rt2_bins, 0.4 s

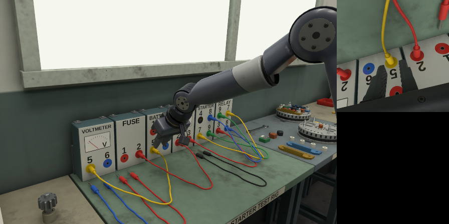R 629 217 86, 57 11 -81, -19 98 0, 24. Base. Camera -78 557 423, 85 -44 -28, -45 -89 3

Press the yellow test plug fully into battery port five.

0 134 123 128 128 128 128 200 128 128 128
